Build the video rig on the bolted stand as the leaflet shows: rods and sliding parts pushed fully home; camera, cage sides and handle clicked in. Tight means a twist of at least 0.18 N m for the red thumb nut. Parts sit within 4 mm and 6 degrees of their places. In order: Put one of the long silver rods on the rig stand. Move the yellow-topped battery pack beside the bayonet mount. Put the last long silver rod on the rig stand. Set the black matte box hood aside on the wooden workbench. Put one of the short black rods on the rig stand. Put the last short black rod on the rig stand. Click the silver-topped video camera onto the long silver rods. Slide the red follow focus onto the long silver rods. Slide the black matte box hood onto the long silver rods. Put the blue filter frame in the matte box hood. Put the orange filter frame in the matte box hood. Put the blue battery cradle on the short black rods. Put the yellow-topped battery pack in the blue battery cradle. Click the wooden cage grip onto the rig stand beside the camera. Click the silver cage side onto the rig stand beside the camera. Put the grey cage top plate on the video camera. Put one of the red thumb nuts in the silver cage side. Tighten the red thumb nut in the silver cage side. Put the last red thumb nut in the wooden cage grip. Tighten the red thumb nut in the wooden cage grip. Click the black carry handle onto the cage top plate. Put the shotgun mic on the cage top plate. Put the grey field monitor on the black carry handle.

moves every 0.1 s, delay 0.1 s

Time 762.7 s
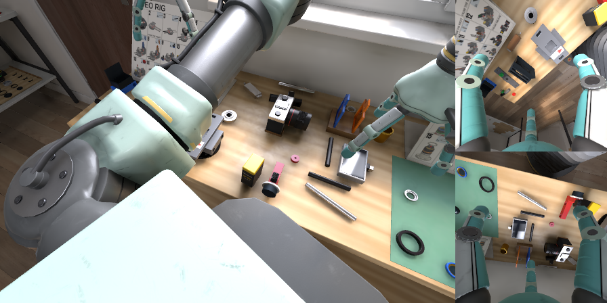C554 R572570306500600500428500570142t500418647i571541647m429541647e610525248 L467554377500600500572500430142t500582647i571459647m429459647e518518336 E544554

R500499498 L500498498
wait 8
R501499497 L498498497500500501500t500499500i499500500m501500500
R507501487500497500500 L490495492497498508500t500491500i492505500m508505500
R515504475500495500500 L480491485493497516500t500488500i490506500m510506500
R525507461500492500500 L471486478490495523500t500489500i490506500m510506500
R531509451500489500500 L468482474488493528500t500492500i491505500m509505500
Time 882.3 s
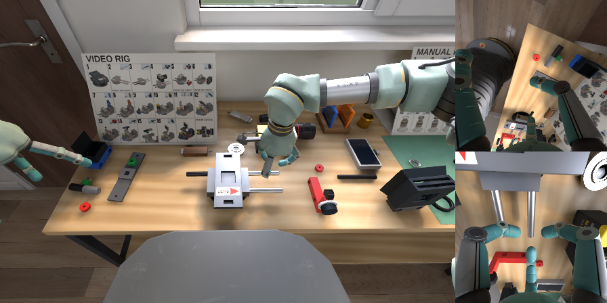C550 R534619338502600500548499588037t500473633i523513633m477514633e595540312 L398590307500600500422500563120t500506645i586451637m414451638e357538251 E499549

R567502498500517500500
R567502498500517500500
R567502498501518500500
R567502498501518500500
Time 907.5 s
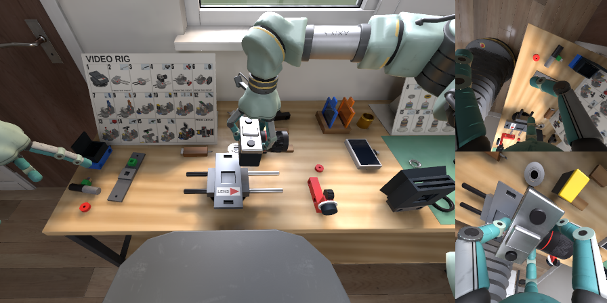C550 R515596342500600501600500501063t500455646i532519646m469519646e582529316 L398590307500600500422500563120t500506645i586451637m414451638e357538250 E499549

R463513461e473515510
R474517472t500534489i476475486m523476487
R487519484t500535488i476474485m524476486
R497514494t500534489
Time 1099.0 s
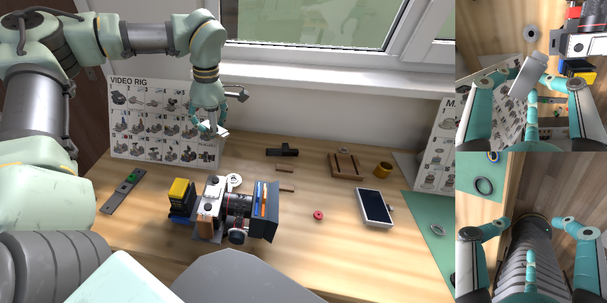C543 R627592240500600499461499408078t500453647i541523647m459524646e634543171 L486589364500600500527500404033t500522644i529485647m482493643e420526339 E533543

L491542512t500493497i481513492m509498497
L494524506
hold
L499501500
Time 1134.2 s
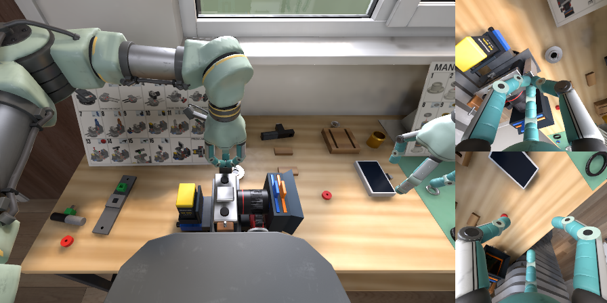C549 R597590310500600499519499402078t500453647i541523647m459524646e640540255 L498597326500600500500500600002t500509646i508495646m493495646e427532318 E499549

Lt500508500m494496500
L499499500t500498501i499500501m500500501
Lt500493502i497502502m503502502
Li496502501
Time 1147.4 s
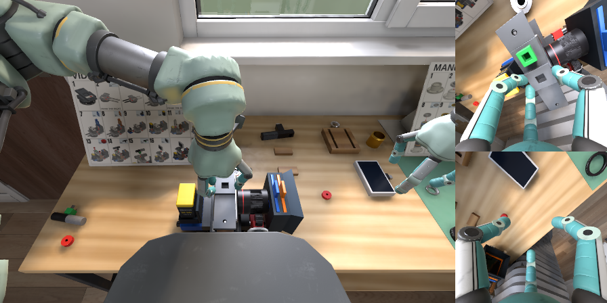C549 R597590310500600499519499402078t500453647i541523647m459524646e640540256 L493593307498600504600502500032t500546647i510492648m489492647e426521315 E499549

L499509499
L499509499
L499506499
hold
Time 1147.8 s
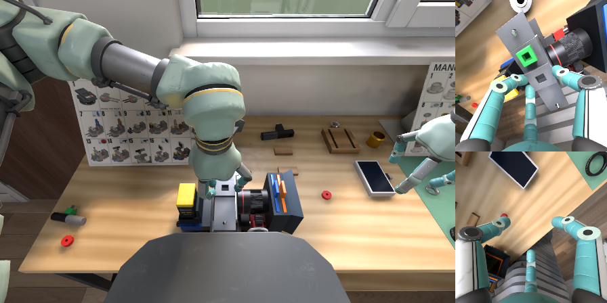C549 R597590310500600499519499402078t500453647i541523647m459524646e640540256 L493596307498600504600502500032t500546647i510492648m489492647e426523316 E499549

hold
hold
Lt500514499i508495500m490494500
Lt500523498i512493500m489494499
Lt500530496i512493499m489494498
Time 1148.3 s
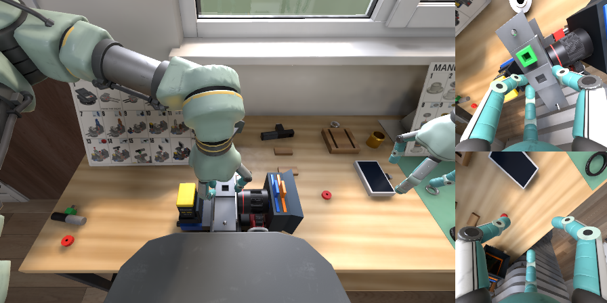C549 R597590310500600499519499402078t500453647i541523647m459524646e640540256 L493597307498600504600502500034t500547647i511492648m489492647e426523316 E499549

Lt500512498i507496500m493496499
Lt500492501i500501500m500500501
Lt500484502i497503500m502502502
Lt500487501m503503501
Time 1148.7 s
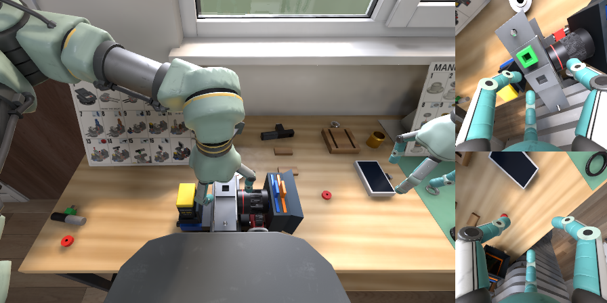C549 R597590310500600499519499402078t500453647i541523647m459524646e640540256 L493597307498600504600502500063t500568645i521486647m478486646e426524316 E499549

L499499499i498502499
Lt500497500
Lm501501500
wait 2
L499493499
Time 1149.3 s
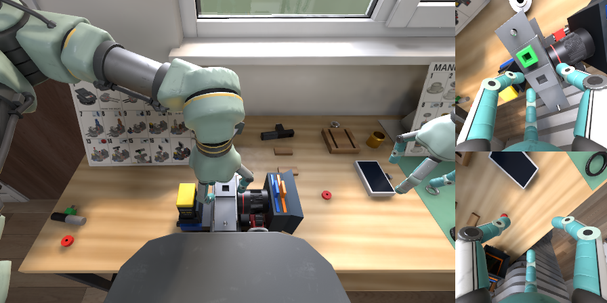C549 R597590310500600499519499402078t500453647i541523647m459524646e640540256 L493597307498600504600502500048t500554646i518489646m482489647e426524316 E499549

L499486499
L499475499
L499469498
L499466499
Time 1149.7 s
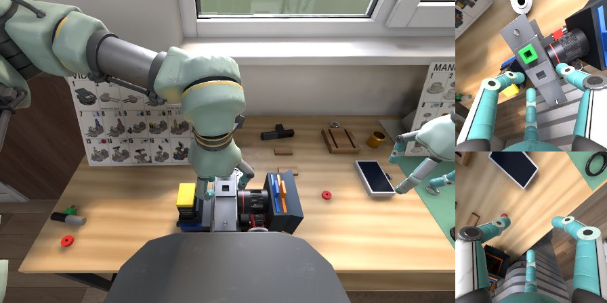C549 R597590310500600499519499402078t500453647i541523647m459524646e640540256 L493592307498600504600502500048t500554646i518489646m482489647e426521315 E499549

L499470499
L499480499
L499490499
hold
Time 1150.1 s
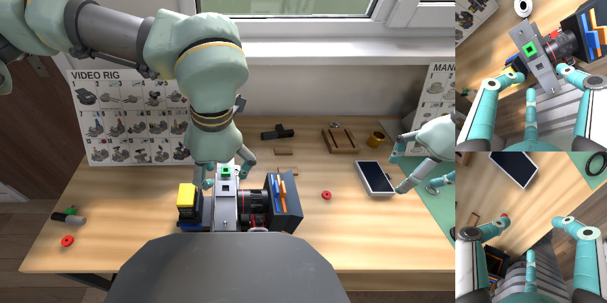C549 R597590310500600499519499402078t500453647i541523647m459524646e640540256 L492583307498600504600502500048t500554646i518489646m482489647e425514313 E499549

hold
hold
R492506502500495500500t500504500i496498500m504498500 L486500499500496500500
R485514506500489500500t500512500i490494500m510494500 L471501499500492500500
R475525511500482500500t500512500i490494500m510494500 L453502500500488499500
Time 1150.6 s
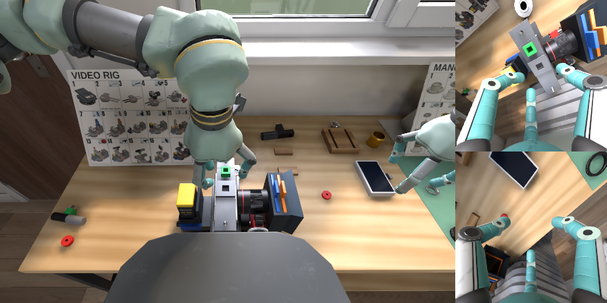C549 R597590310500600499520499402077t500454647i540523647m460523646e640540256 L492583307498600504600502501048t500554646i518489646m482489647e424514312 E499549

R468531515501477500500t500512500i489494500m510494500 L442503501500485499500
R464537517501474500500t500512500i489494500m510494500 L436504501500483499500
R463538518501472500500t500505500i491495500m510494500 L434504500499482499500
R464539518500472501500t500505500i495497500m504498500 L435504499499482500500
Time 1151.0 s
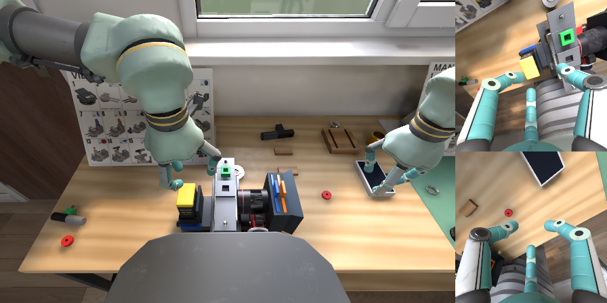C549 R587601315501600499544499410047t500469647i527516647m472516647e637541266 L474584307499600504598501517048t500554646i518489646m482489647e405517306 E499549

R466537518501473501500t500501500i499499500m502499500 L435504500499483500500
R470532515501477501500t500506498i495497498m505497498 L435504500500483500500
R476525511501482500500t500502500i499499500m502499500 L434504500499483500500
R485514506501489500500t500505498i493496497m507496497 L434504500499482499500
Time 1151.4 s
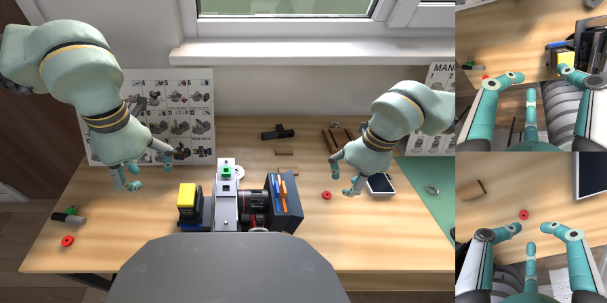C549 R575615322500600500570500429036t500474646i522513646m477513646e630545279 L451586308499600502592500538048t500554646i518489646m482489647e383521292 E499549

Rt500499501i501501501m499501501 L434504500499482500500
R498500500m499501501 L435504500500482500500
Rt500498501 L435504500500483500500
L436504501500483500500
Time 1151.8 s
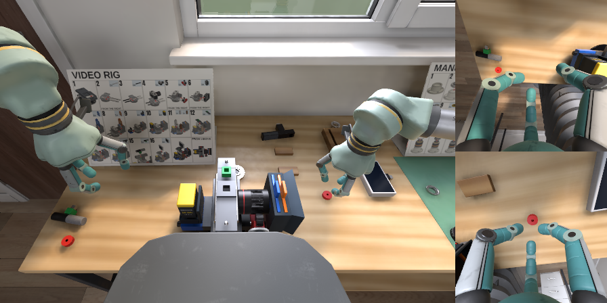C549 R572618324500600500577500436031t500476646i520512646m480512646e628547283 L428588308500600501582500557048t500554646i518489646m482489647e367528273 E499549

L437504501499483500500
L445503501499485501500
L456502500499488501500
L473501499500492501500
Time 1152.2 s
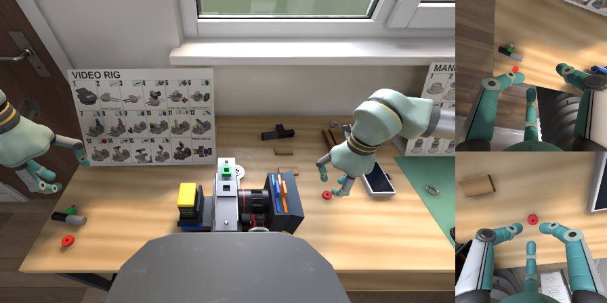C549 R572618324500600500577500436033t500475647i521512647m479512647e628547283 L406590309500600500569500573048t500554646i518489646m482489647e358535257 E499549

hold
hold
hold
hold
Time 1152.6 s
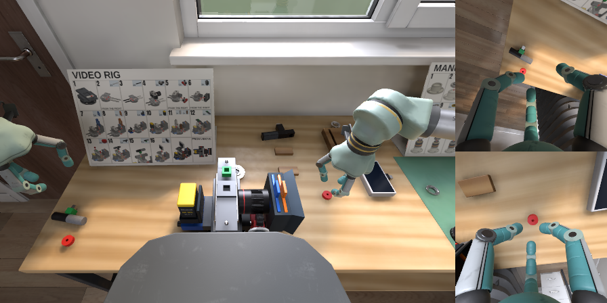C549 R572618324500600500577500436033t500475647i521512647m479512647e628547283 L399590309500600500563500577048t500554646i518489646m482489647e357537253 E499549

hold
hold
R502499499 L502498499
hold
hold
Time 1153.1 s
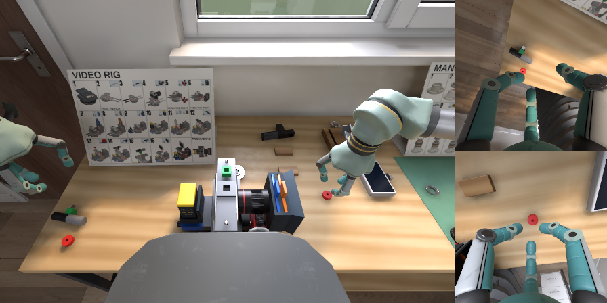C549 R572618324500600500577500436033t500475647i521512647m479512647e628547283 L399590309500600500563500577048t500554646i518489646m482489647e357537253 E499549

hold
hold
R501511499
R502522499
R502530499499500500500
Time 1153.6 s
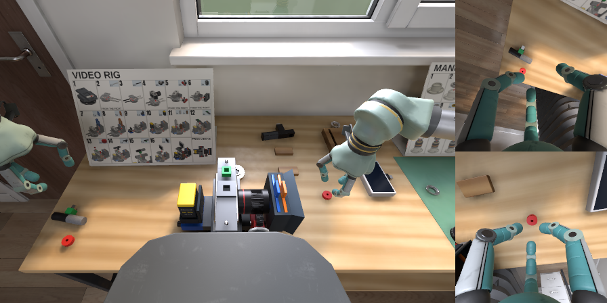C549 R572619324500600501577500436033t500475647i521512647m479512647e628547283 L399590309500600500563500577048t500554646i518489646m482489647e357537253 E499549

R502530499
R501527499
R501524499
R500515499
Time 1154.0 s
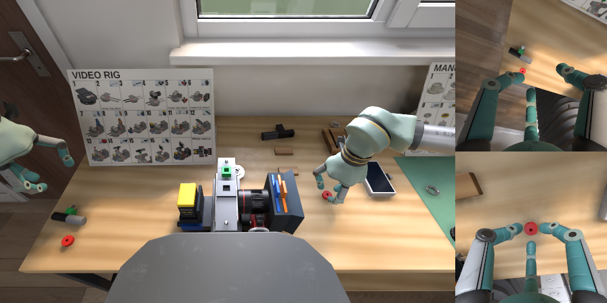C549 R573630324500600499577499436033t500475647i521512647m479512647e628553284 L399590309500600500563500577048t500554646i518489646m482489647e357537253 E499549

hold
hold
hold
hold
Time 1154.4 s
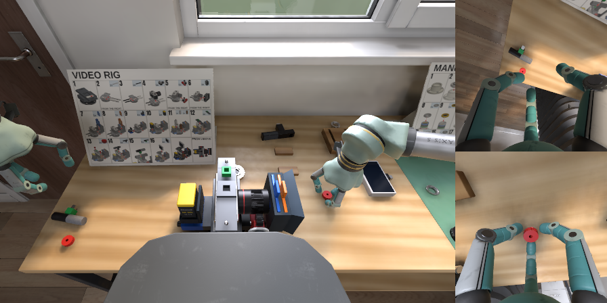C549 R573634324500600500577500436033t500475647i521513647m479512647e627555284 L399590309500600500563500577048t500554646i518489646m482489647e357537253 E499549

Rt500505500i496497500m504497500
hold
Rt500505500i495497500m504497500
Rt500505500i495497500m505497500
Rt500505500i495497500
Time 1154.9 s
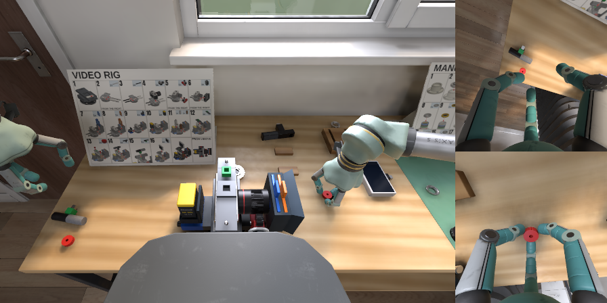C549 R573634324500600500577500436025t500480647i518510647m482510647e627555284 L399590309500600500563500577048t500554646i518489646m482489647e357537253 E499549

Rt500503499i496498498m504498498
Rt500508496i489494494m511494494
Rt500513493i482490489m518490489
R501500499t500514493i481489489m518489489
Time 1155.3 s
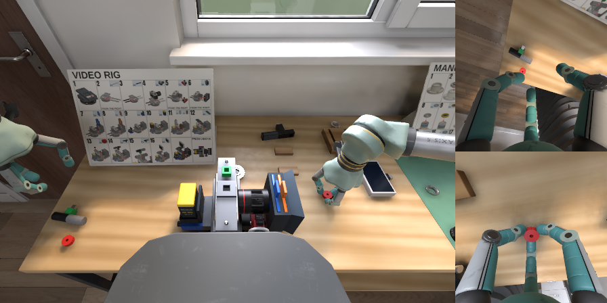C549 R573634324500600500577500436021t500482647i517509647m484509647e627555284 L399590309500600500563500577048t500554646i518489646m482489647e357537253 E499549

hold
Rt500513493i482490490
hold
hold
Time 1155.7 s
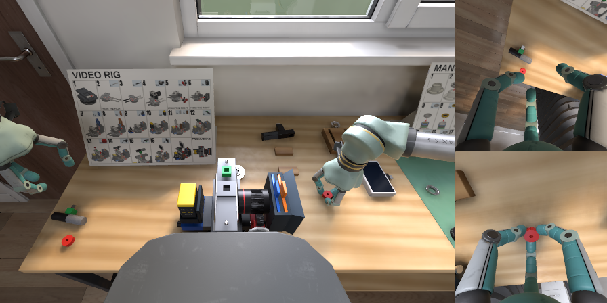C549 R573634324500600500577500436019t500483646i516509646m485509646e627555284 L400590309500600500563500577048t500554646i518489646m482489647e357537253 E499549

R500488499
R500477499
R500468499e502482499
R500469499
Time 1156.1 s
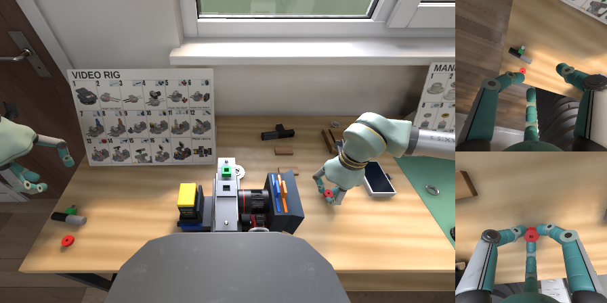C549 R573631324500600499577500436019t500483646i516509646m485509646e628553284 L399590309500600500563500577048t500554646i518489646m482489647e357537253 E499549

R500478499
hold
R501496499
hold
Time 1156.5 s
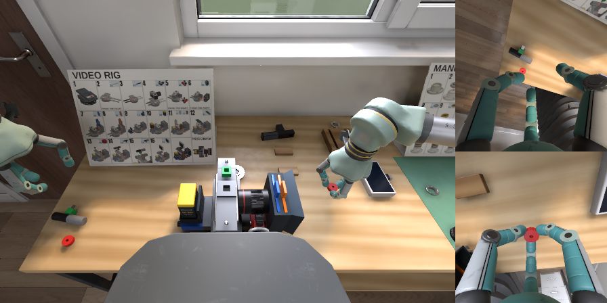C549 R573623324500600500577500436019t500483646i516509646m485509646e628549283 L400590309500600500563500577048t500554646i518489646m482489647e357537253 E499549

hold
R491489500500494500500
R480478500500489500500
R466466501500482500500
